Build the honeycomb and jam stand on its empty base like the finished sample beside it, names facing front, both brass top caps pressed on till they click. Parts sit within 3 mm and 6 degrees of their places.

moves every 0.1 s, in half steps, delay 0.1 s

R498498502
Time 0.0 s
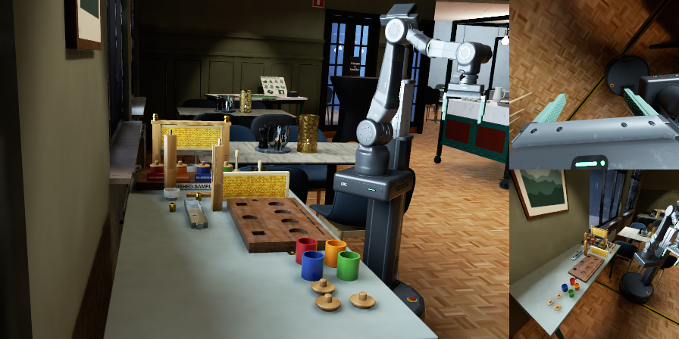C513 R684550695500600500420500560110e646470776

B501502498
B505506494
B511511489
B517517483
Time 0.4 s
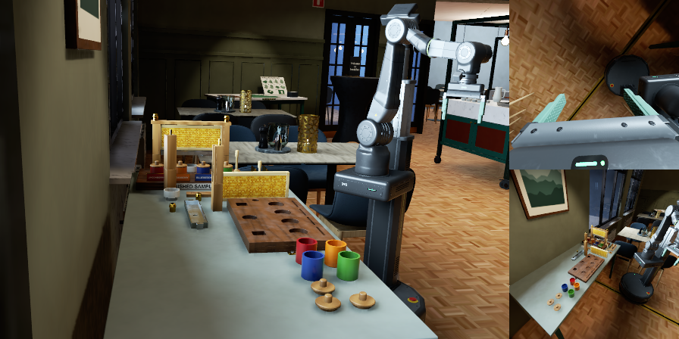C513 R683549691500600500421500561110e646470773

B523522477
B527527472
B532531467
B536535463
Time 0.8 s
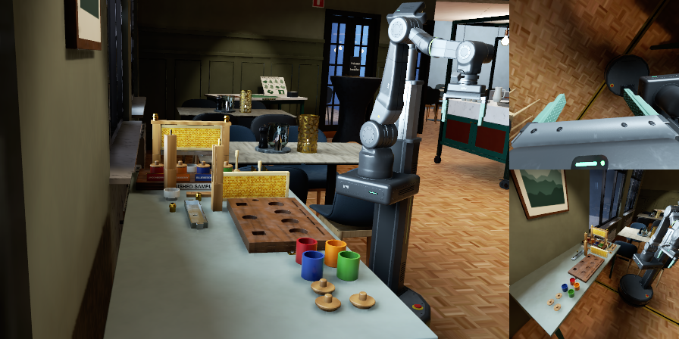C513 R675550672500600500427500568110e645470756

B540538459
B543541456
B546544453
B548546451
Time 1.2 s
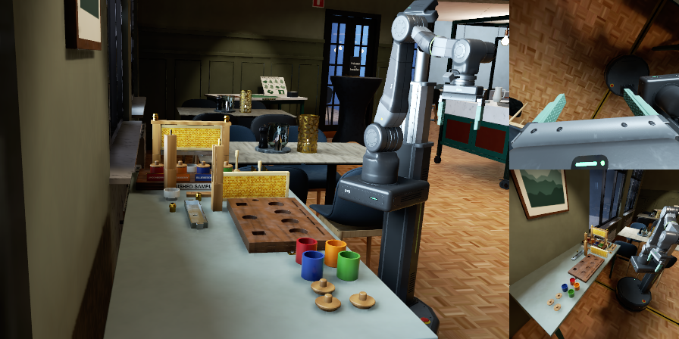C513 R659550642500600500436500577110e641470730

B549547449
B550547449
B551548448
B550548449
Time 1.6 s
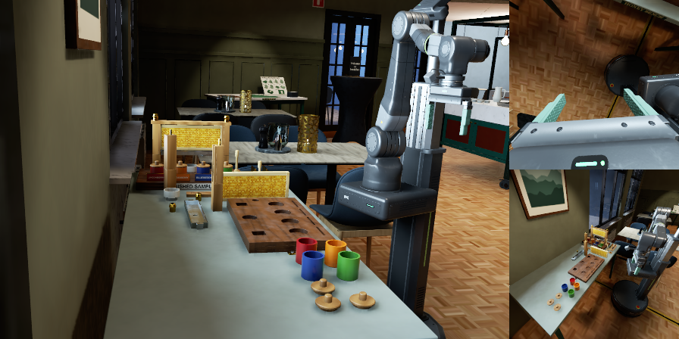C513 R639550614500600500448500585110e634470708

B549546450
B547544452
B544543454
B541540457
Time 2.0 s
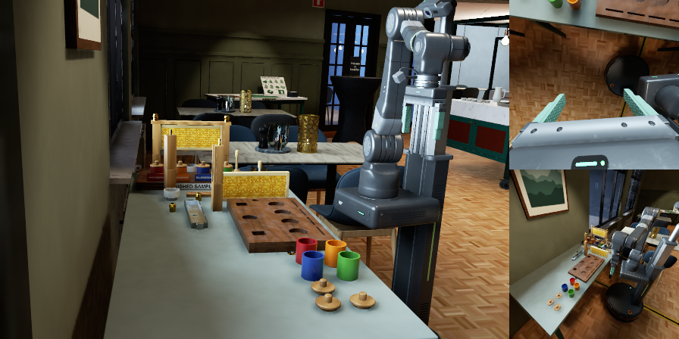C513 R611550588500600500461500592110e621470681

B538537461
B534533465
B530529469
B525524474
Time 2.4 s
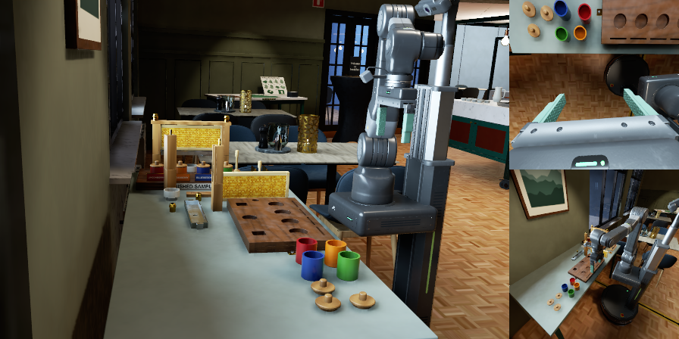C513 R588550570500600500472500596110e608470660

B519519480
B513514485
B508509491
hold
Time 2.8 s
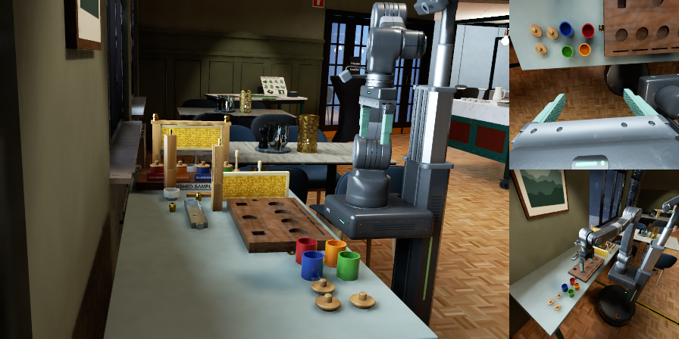C513 R576550562500600500478500598110e600470650

hold
hold
R498478508
R493460518500500500460
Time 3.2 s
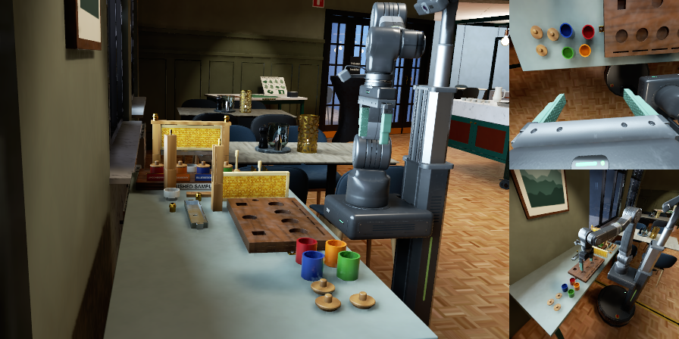C513 R576548563500600500478500598110e600470650

R480460551500500500460
R468474585500500500460
R462494604500500500460
R459512612500500500460
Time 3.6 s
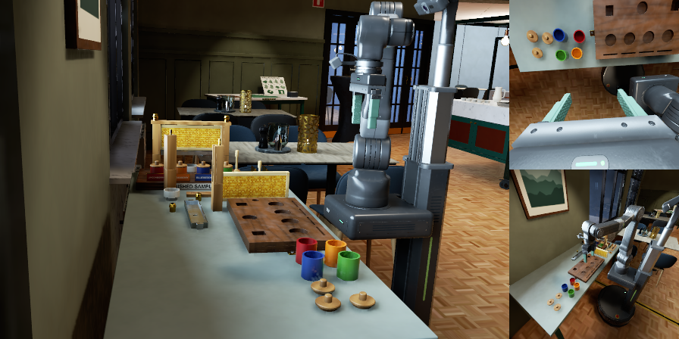C513 R570542579500600500478500598069e601468665

R457522612500502500466
R457526612
R457528614502500500500
R457530614
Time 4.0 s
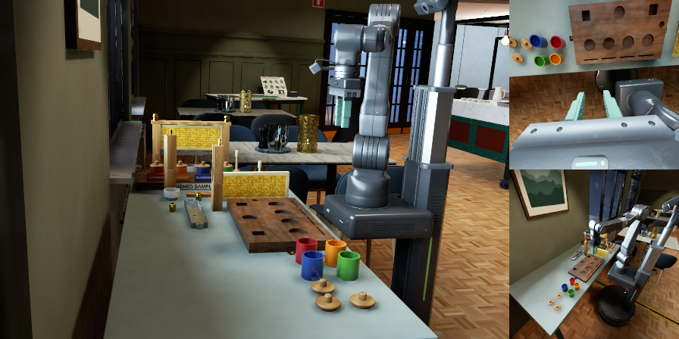C513 R561547600500600499479501598035e604468678

R457530612
R457528612
R455528612
R455530612
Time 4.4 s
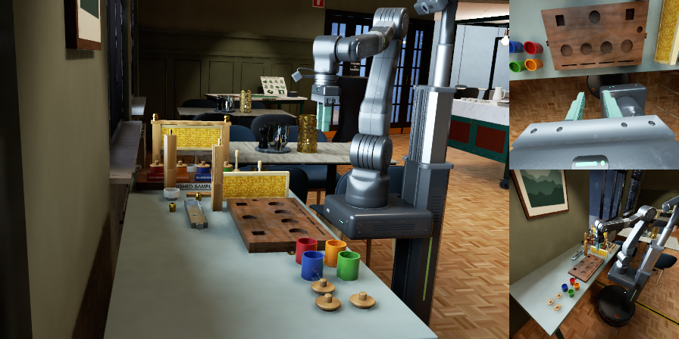C513 R550555628501600499479501598035e615470689

R457530610
R457528612502502502500
R455530612
R455530612
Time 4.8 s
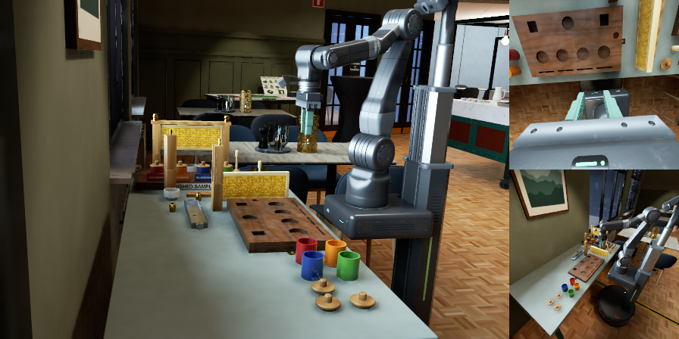C513 R541561653500600499480501598035e622471684

R455530612502500500500
R453530612
R453530612
R455528614
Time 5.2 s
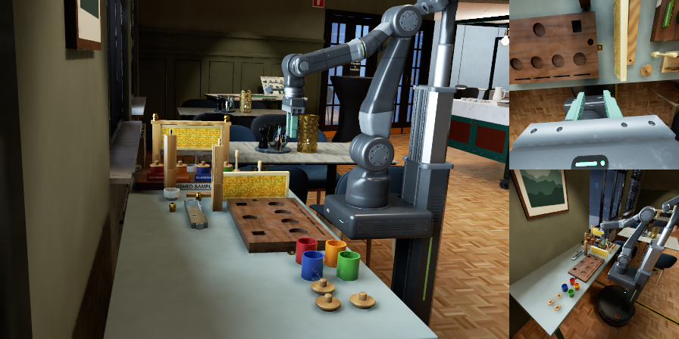C513 R531568677500600499480501598035e614469673

R455528614
R455530614502502500500
R455530614
R455530612
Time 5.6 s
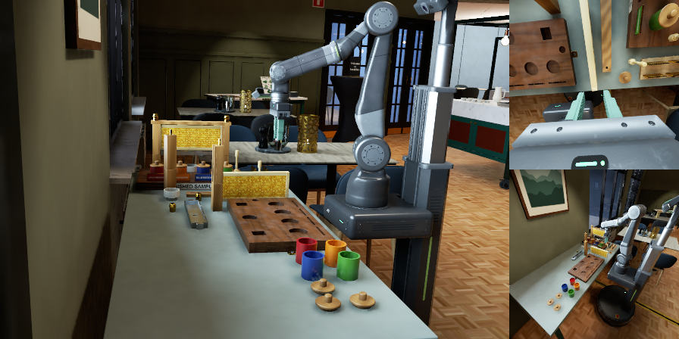C513 R523573699501600499480502598035e600468672

R455536612
R457542610
R462554598
R466562583
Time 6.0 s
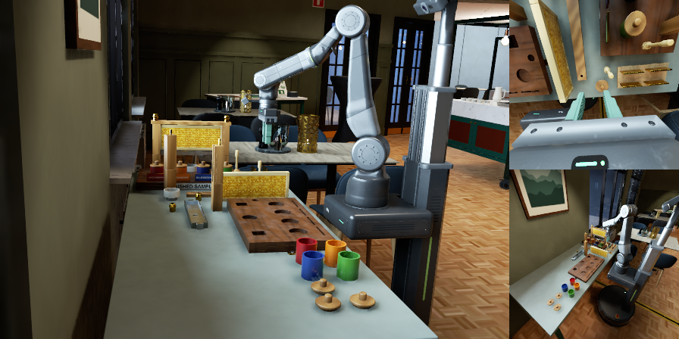C513 R512584725501600499481501598035e574472683

R478558551
R491548522
R498526504
hold
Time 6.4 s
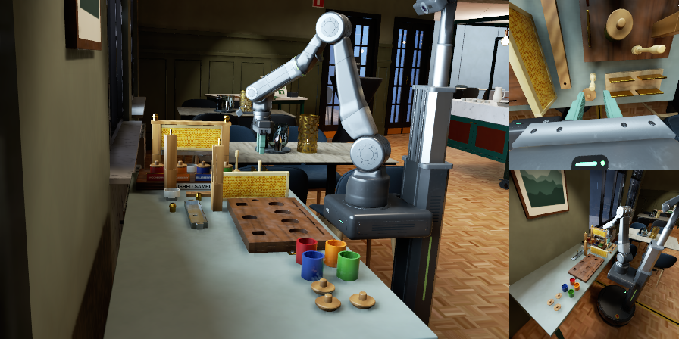C513 R509594733501600499480501598035e565476689

hold
hold
hold
R502500498
hold
R502498498
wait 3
R500514494
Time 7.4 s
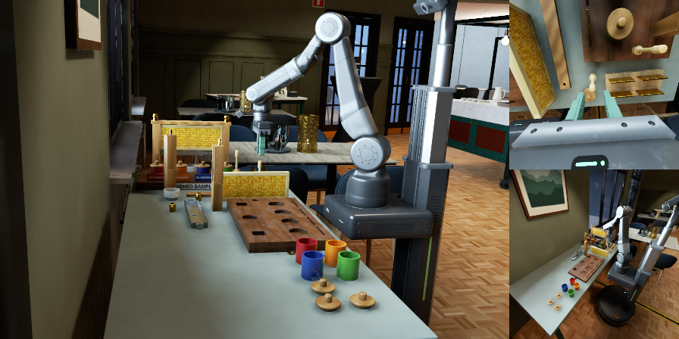C513 R509594732501600500480501598035e565476689

R498530492
R500544492
R500550496
R500544498
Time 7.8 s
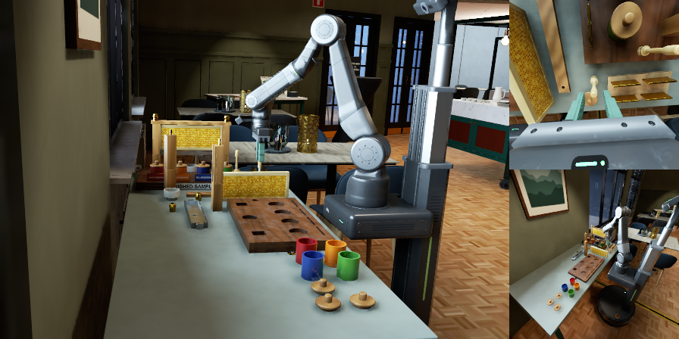C513 R509603731501600500480501598035e560478691

R502532498500500502472
R502514498
hold
hold
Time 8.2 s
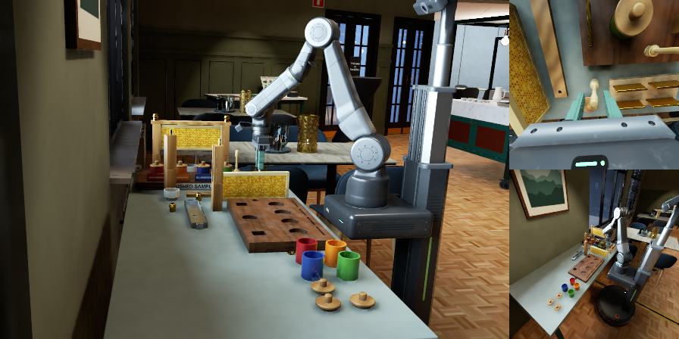C513 R509607731500600499480501598033e557480692

hold
hold
R502496498
R502476498
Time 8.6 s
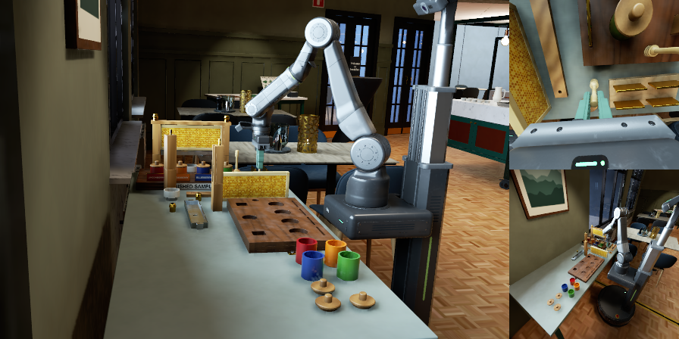C513 R509607731500600499480501598013e557480692

R500452496
R501422482
R499404466
R499404440
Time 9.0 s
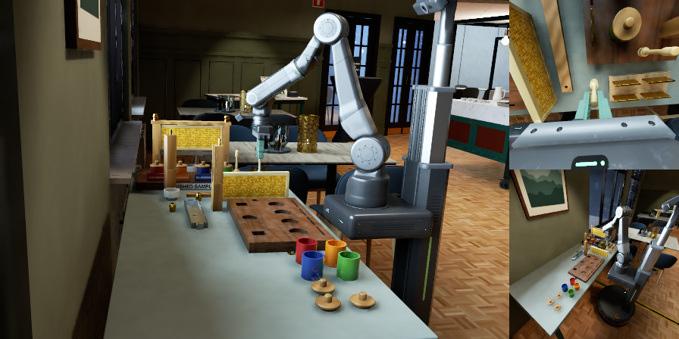C513 R509591728500600500481500598013e568475686

R497418420
R496436402
R495454392
R495470386
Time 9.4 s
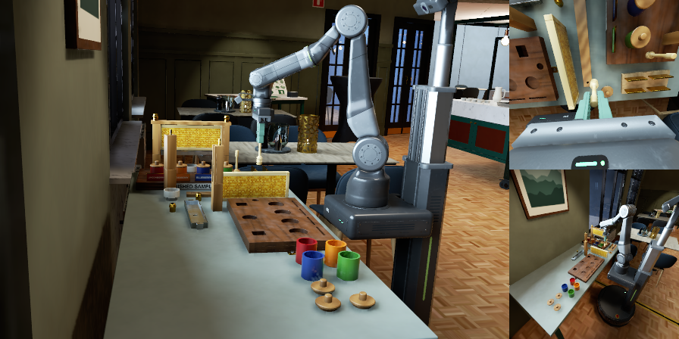C513 R508577707500600500481500598013e581470676

R495482382
R495494380
R493506382
R495530388
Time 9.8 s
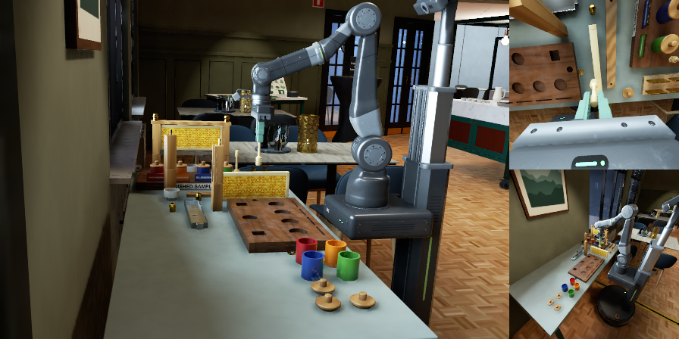C513 R507575681500600500480500598013e586469670

R494554400
R495578426
R498592454
R501580478
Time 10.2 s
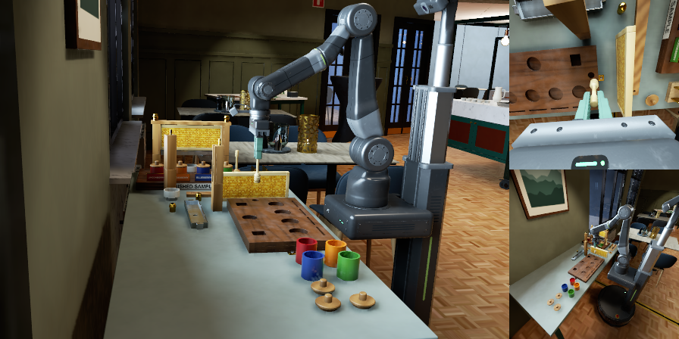C513 R506590664500600500480500598013e576471665

R500554494500500500500
R500526500
hold
hold
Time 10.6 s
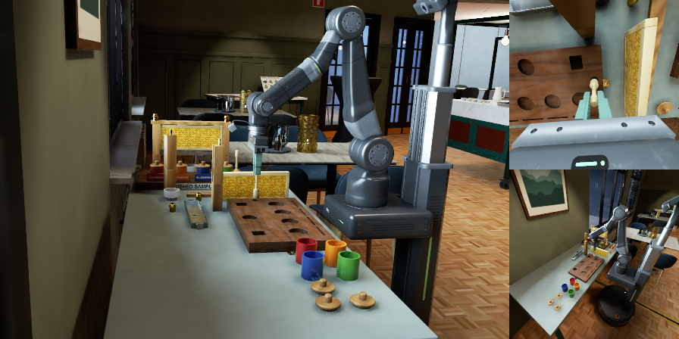C513 R506598663500600500480500598013e571473663

hold
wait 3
R502500502
hold
hold
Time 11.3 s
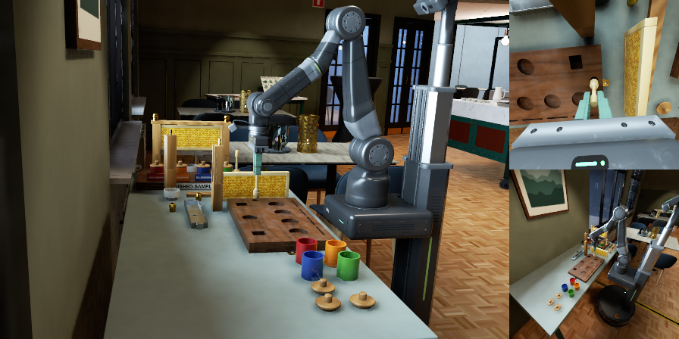C513 R506598664500600500480500598013e571473664

hold
R500502500
R500506500
R498508500
R498508500
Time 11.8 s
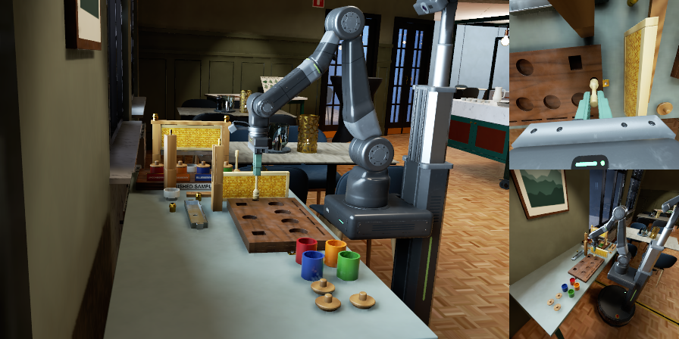C513 R506599664500600500480500598013e569473663

R500508500
R502508500
R502508500
R502508500
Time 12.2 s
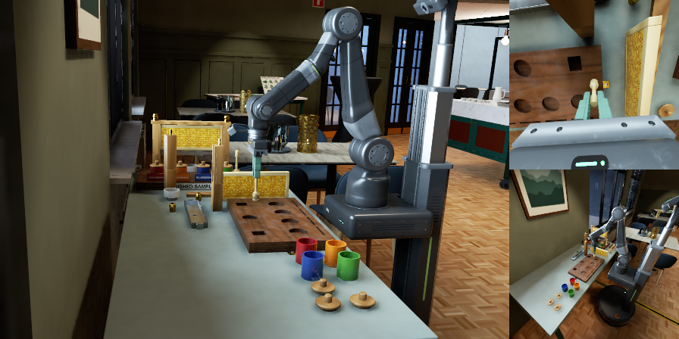C513 R505601664500600500480500598013e568474663

R502508500
R500508500
R500508500
hold
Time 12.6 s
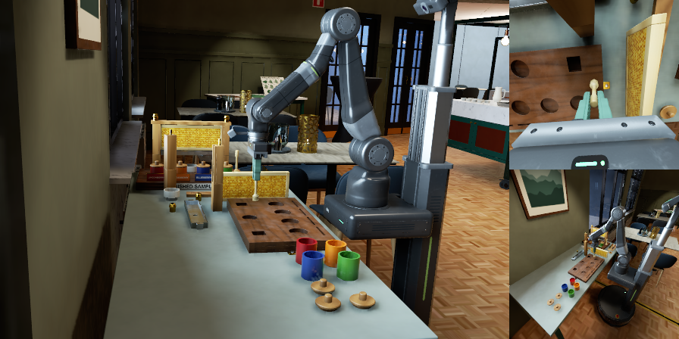C513 R505603664500600500480500598013e566474662

R502504500
hold
hold
R500500500
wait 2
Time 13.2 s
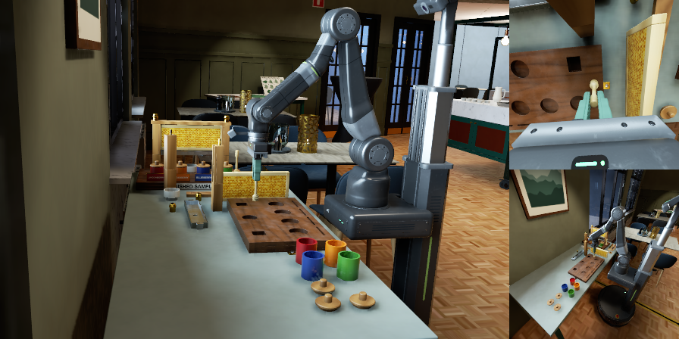C513 R505603664500600500480500598013e566474662

hold
R502500500500500500517
hold
hold
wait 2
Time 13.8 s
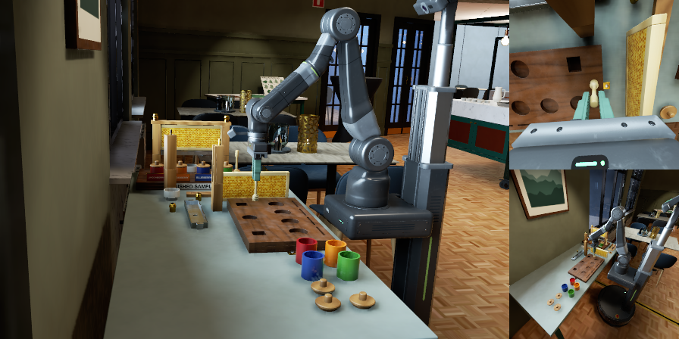C513 R505603664500600500480500598030e566474662

hold
R502494500
R502476500
R500452500
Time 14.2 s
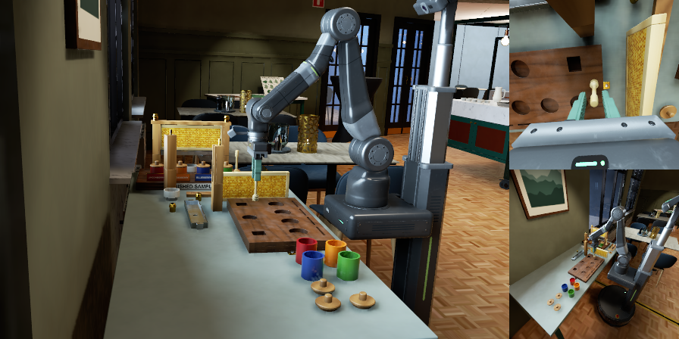C513 R505602664500600500480500598030e566474663

R500424500500496500500
R496404502500492500500
R478394505500488498500
R456396510500486496540
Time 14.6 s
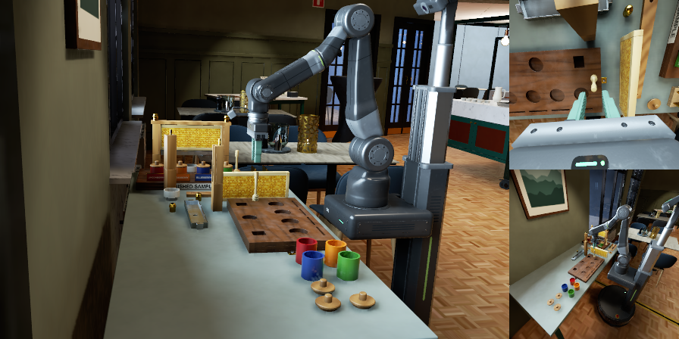C513 R503581664501600500475500597030e579471666

R429412515500484496540
R409430518502482496540
R395448520502480496540
R389460521502480496530
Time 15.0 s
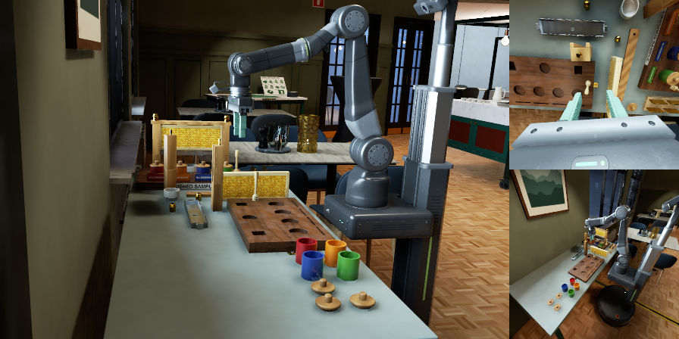C513 R484564667503600501462500593068e569473666

R387466523502478498500
R387470525502478498500
R389474525502478496500
R387480523502476496500
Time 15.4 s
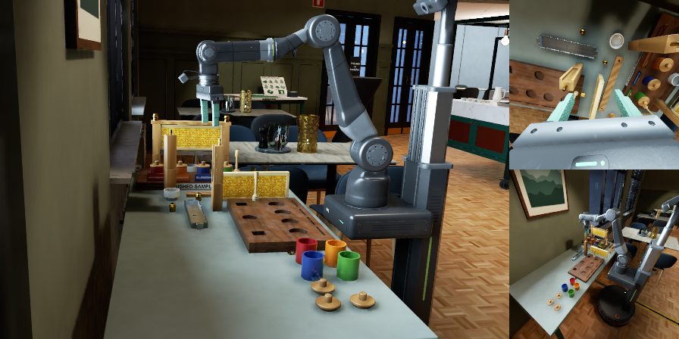C513 R459557672506600503447501585076e547483665

R387498523502476498500
R393524523502478498500
R411558520502478498500
R435588513504478500500
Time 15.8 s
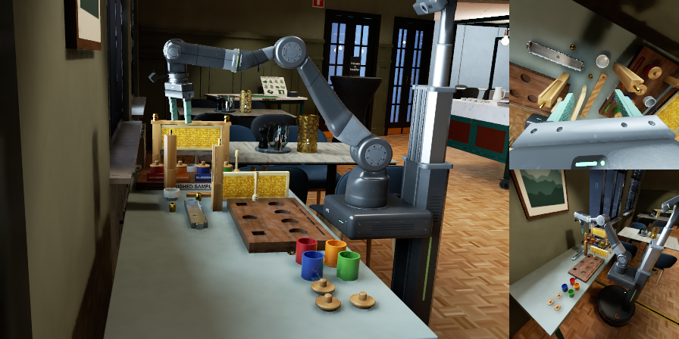C513 R436562677508599506433501574076e524502665

R466608507504480500500
R488616501502480498500
R498620500502482498500
R502618500502484500500
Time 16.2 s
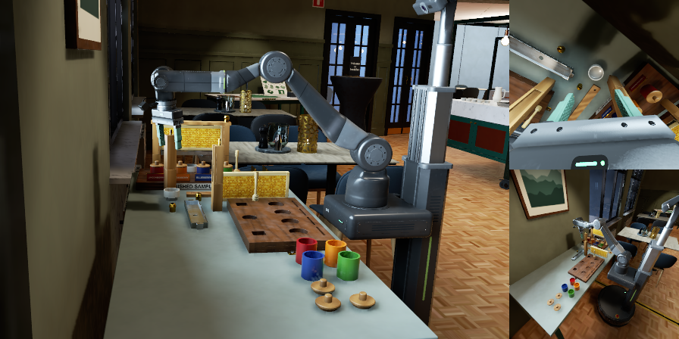C513 R431584678509599509424501564076e517509664

R504614500502486500500
R504604500502488500500
R502578500502492500500
R502548500
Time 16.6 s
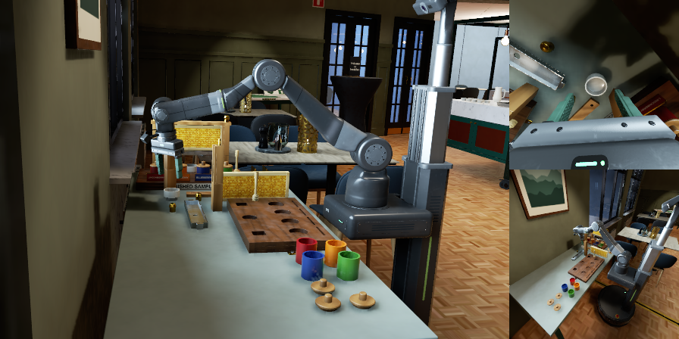C513 R431610678508599511417501556076e512517663

R502520500
hold
R502498498
R502498498500498500500
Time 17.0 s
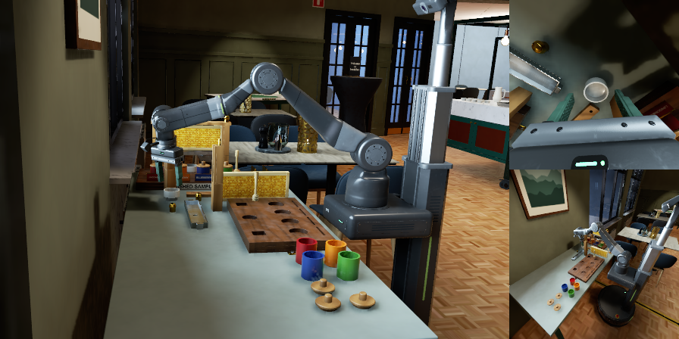C513 R431613678508599511417500556076e511518663

hold
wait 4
R504498500
hold
hold
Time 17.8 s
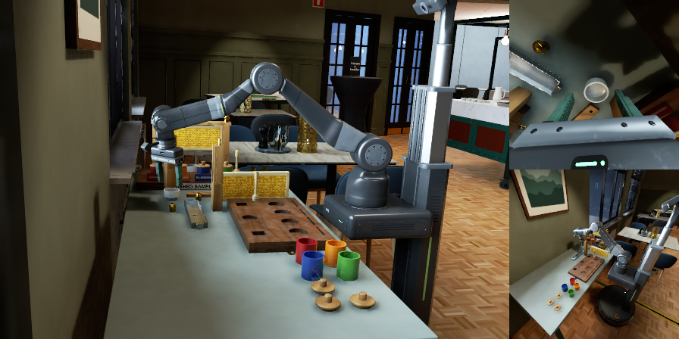C513 R431613678508599512417500555076e511518663

R502494500
R502478502496492504500
R502464504492482506500
R504474510488476507500
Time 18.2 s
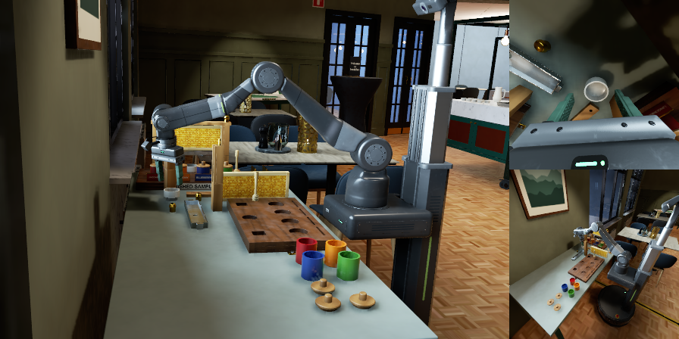C513 R431610678506599510414500551076e513514664

R505496514488474507500
R505518512488476505500
R504530504490482504500
R502522500496490502500
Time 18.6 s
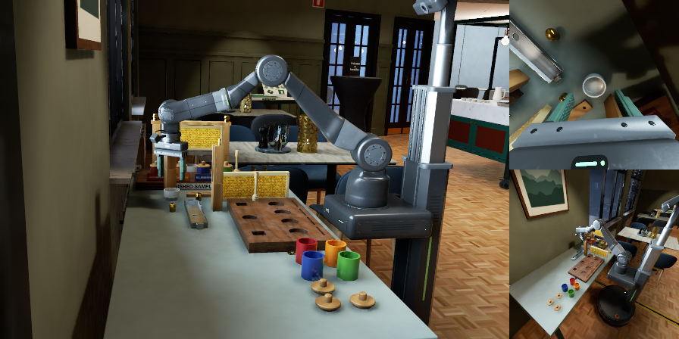C513 R432611681501600501406500535076e514513668

R502506500
hold
hold
R502522500
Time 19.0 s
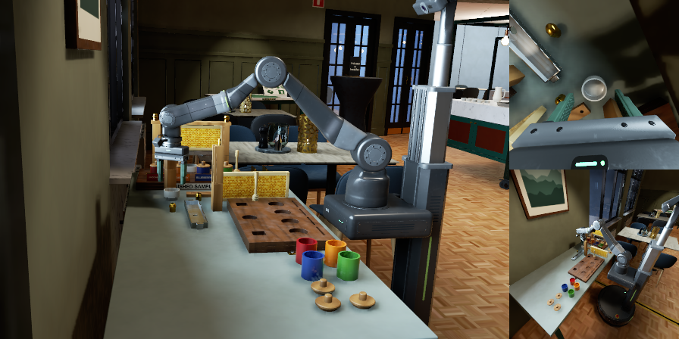C513 R432613681500600500405500532076e514513668

R502544500
R502550498
R502542498500500500468
R502524500
